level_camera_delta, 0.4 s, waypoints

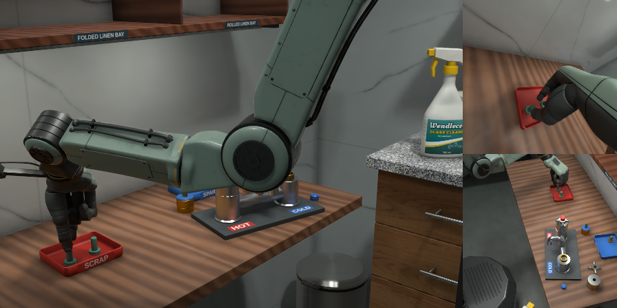R -315 457 985, 0 100 0, -6 0 100, 12, tips 19 34 149, 20 78 150, 8 52 90, -13 48 79. Camera 517, 0 29 96, 100 1 0

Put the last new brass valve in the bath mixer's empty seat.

R531480564500499500501t500499500i500501500m500500499r500500499
